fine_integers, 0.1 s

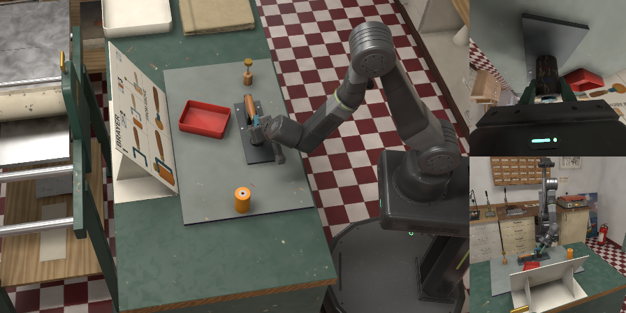R 568 -106 76, 35 -59 -73, 86 52 0, 44. Base. Camera 534 1076 1492, 5 -60 -80, -99 -10 1
56773,-10591,7589,12030,21299,-4766,4404,0,0,0

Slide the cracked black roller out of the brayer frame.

56610,-10062,7616,12036,21299,-4757,3414,7,-4,1
